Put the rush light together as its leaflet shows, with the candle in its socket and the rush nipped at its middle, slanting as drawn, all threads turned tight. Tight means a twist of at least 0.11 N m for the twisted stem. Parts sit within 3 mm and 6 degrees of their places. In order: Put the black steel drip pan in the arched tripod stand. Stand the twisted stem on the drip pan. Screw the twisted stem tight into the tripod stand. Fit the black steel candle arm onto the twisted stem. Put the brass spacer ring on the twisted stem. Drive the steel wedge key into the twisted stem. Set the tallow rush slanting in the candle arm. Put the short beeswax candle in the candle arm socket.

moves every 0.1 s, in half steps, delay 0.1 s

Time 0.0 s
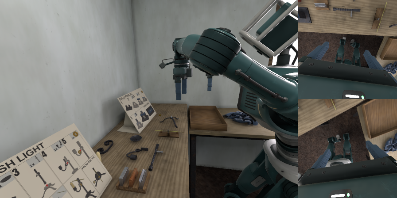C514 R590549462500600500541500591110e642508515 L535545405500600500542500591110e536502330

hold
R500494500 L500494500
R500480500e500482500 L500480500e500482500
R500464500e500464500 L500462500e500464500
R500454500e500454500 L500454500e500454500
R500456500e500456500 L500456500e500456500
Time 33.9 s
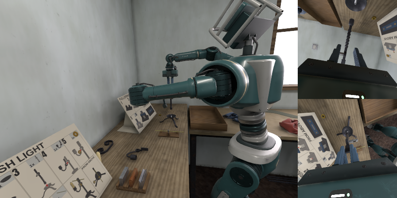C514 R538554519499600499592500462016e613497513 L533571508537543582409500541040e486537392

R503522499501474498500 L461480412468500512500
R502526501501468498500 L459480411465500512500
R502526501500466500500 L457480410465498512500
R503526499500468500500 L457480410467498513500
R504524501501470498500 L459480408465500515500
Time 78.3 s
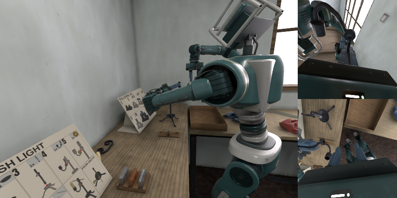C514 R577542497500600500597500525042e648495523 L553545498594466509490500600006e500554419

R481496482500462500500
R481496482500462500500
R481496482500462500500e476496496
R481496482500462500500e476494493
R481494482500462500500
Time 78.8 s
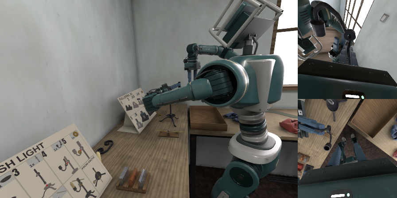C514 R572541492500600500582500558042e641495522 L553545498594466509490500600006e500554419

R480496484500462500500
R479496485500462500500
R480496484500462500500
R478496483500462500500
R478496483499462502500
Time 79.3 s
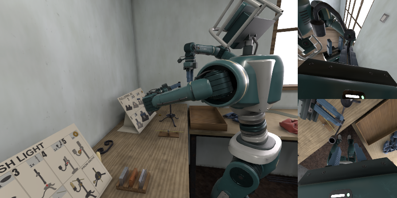C514 R567540487500600500556500583042e633496521 L553545498594466509490500600006e500554419

R480496484499462502500
R480496484500462500500e474500492
R478494483500462500500e474496489
R478496483500462500500
R480496484500462500500
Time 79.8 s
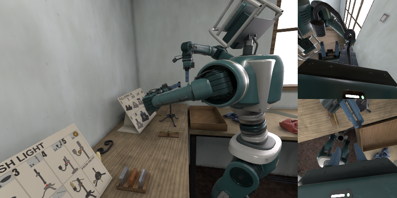C514 R561539483500600500523500597042e626496519 L553545498594466509490500600006e500554419

R480498486500464500500
R480502486500466500500
R485516487500474500500
R490526490500482500500
R495534497500490500500
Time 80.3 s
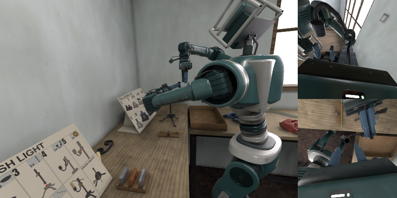C514 R556540479501600500494500600042e619498517 L553545498594466509490500600006e500554419

R498532499
R501524498
R500512500
R500504500
hold
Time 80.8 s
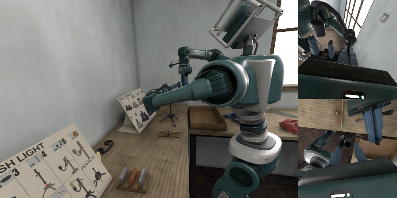C514 R555546479500600500491500600042e618502518 L553545498594466509490500600006e500554419

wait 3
R499504502501498503500
R499510502
R501520503501498503500
R501526503501498503500
R499532502499498502500e504510505
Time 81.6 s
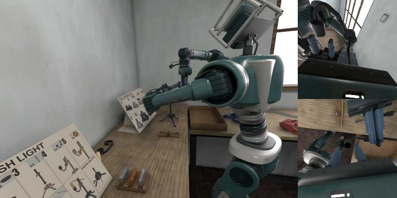C514 R555549479499600500490500599042e619503519 L553545498594466509490500600006e500554419

R497532501
R499528502
R500522500
R500514500
R500508500
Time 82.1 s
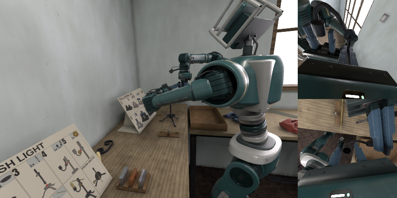C514 R555556480498600500489500599042e619506520 L553545498594466509490500600006e500554419

hold
hold
R500500500500500500460
R500500500500500500460
R500500500500500500462
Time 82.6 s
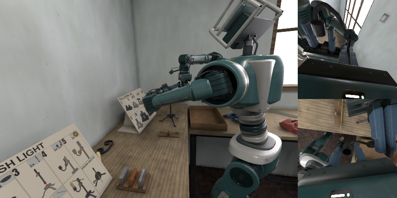C514 R555558480498600500489500599038e619507520 L553545498594466509490500600006e500554419

hold
hold
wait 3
L501500498501500498535
hold
hold
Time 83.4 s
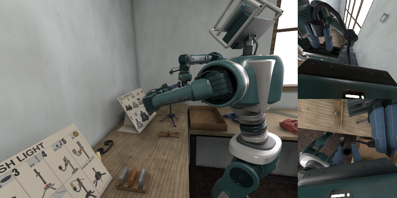C514 R555558479498600500489500599026e619507520 L553545499594466509490500599006e500554418

hold
hold
hold
hold
hold
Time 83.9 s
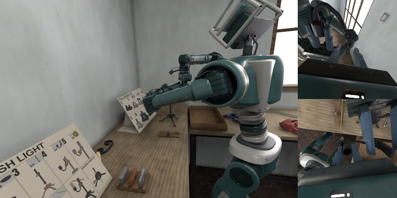C514 R555558480498600499489500599026e619507520 L553545498593466509490500600041e500554418

L496502499
L487506498
L469512496499500502500
L450518492
R499504502502502501500 L443518485497498508500
R499512509500506500500 L448516477493496514500e477480474
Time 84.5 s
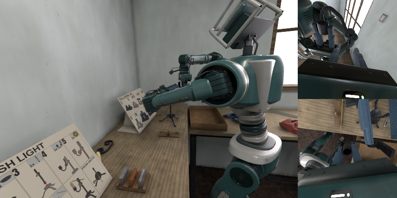C514 R555558480498600499489500599026e619507520 L546547497594466509490500600041e500554418

R501526520500512500500 L457512468490496522500e467466456
R500544532500522500500 L467508460488494528500e461458444
R499560543499528497500 L473504457486494534500
R499568550499532497500 L476502454486494534500
R497570551501534498500 L474504453486492534500
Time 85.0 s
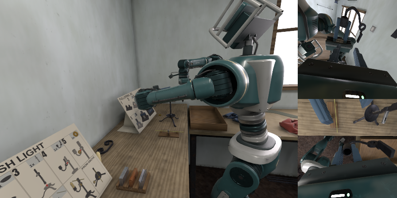C514 R555567486499600499504501600026e621512523 L535550489598489516484507599041e491545406

R493566549501532498500 L472504452485492536500
R483552542501524498500 L472502452485494536500
R475534533500516500500 L471504454486494534500
R470518523500510500500 L471504454486492534500
R468506515 L471504451485492536500
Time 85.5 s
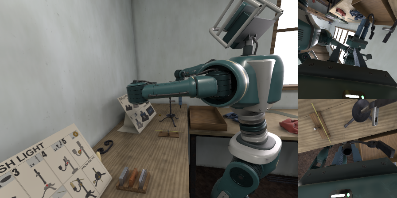C514 R551582498500600499529501596026e621520524 L528551476595523522474513596041e486533389

R475500507 L471502451485494533500e499456448
R485498504 L468502451485494533500
R493498503502500501500 L470502452486494534500
L471502451485494536500
L469502450483492535500
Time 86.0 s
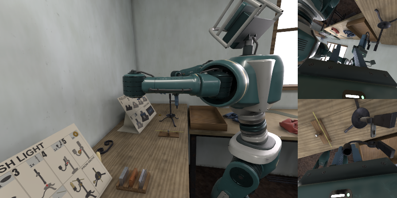C514 R546583501500600499531501595026e617521523 L520552463580555524463515591041e485523375

L468502451485492533500
L466500450486494534500
L466500450485494536500
L466500450483494535500
L467498449485492533500e511482466
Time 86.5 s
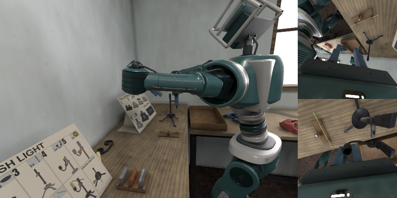C514 R546583500500600499531501595026e617521523 L511552450556580520451513586041e487518364

L467498449486492534500
L467498449486494534500
L465498449483494535500
L465496449483492535500
L468496451485492533500
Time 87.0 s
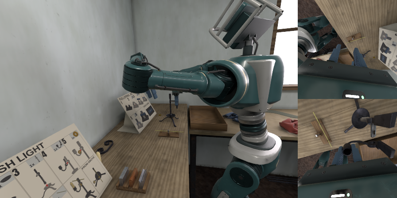C514 R546583500500600499531501595026e617521523 L502552436527596510442507581041e490515356

L470496455487494530500
L474496463490496525500
L484498474493498517500
L490500486496498509500
L496500495
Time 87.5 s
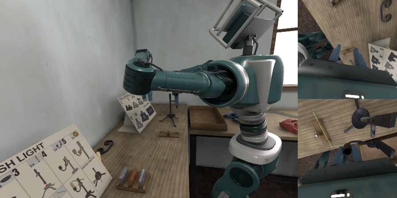C514 R546583500500600499531501595026e617521523 L494551425502600501437500577041e492515351

hold
hold
R499500502
R496500502
R493500503
R493500503
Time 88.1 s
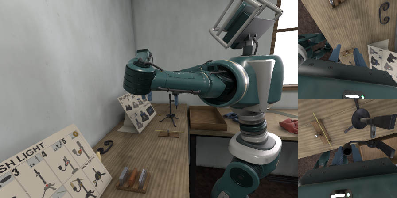C514 R545583501500600499531501595026e617521523 L494551424500600501436500577041e492515351

R495500504500498500500
R495498504
hold
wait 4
R500500500
R497500501
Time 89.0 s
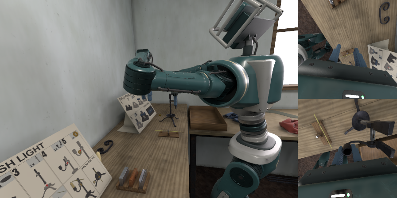C514 R544583501500600499530501595026e616521522 L494551424500600501436500577041e492515351

R494500501
R491500503
R488498504
R485498504
R482500505
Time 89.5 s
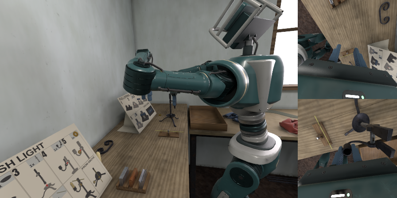C514 R542583502500600499530501595026e614522521 L494551424500600501436500577041e492515351

R478500507
R475500507502500501500
R474500509
R477500509503500499500
R482502505
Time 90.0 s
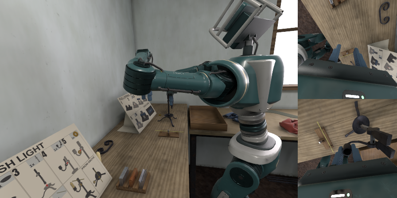C514 R536584504500600500530500595026e609522519 L494551424500600501436500577041e492515351

R488502504506500499500
R493504503508498498500
R499504502
R502502501504500498500
hold
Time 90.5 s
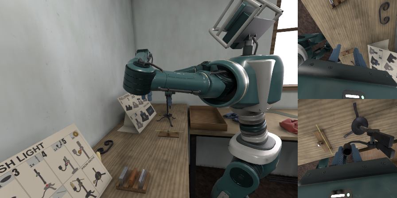C514 R533584505501600504530496595026e606522517 L494551424500600501436500577041e492515351

R500500500
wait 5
R504500498
R508500498
R515498496
R522500493
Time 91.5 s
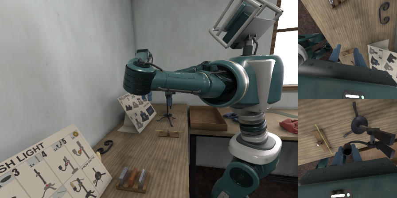C514 R534585505502600505530495595026e606522517 L494551424500600501436500577041e492515351

R526500491e521490512
R528498490e519486511
R528498490
R527500492
R525500493
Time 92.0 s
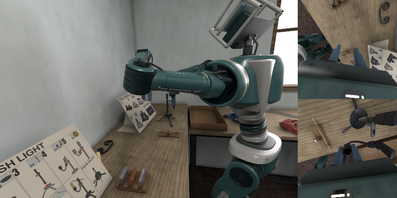C514 R541585502502600505530495595026e612520520 L494551424500600501436500577041e492515351

R522498493
R515498496
R508498498
hold
hold
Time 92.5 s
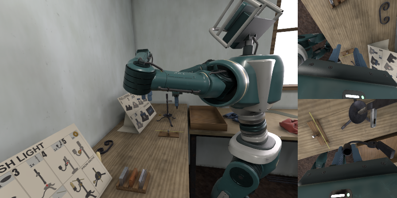C514 R546585501502600505530495595026e615520522 L494551424500600501436500577041e492515351

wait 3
R497500501
R491498503499500502500
R484498506496500502500
R480496508494498501500
R478496507494498501500
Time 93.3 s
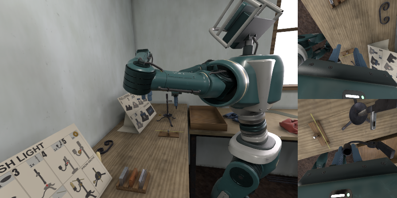C514 R544584502501600503530497595026e615520522 L494551424500600501436500577041e492515351

R481496506496500502500
R488498504498500503500
R493498503
hold
hold
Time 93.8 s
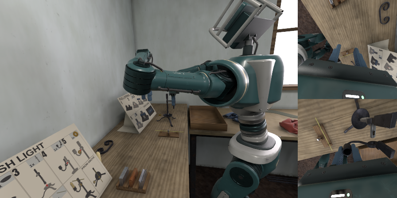C514 R540584503499600500529501596026e613521521 L494551424500600501436500577041e492515351

hold
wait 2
R497498501
R494498501
R493498500
R493498500498500499500
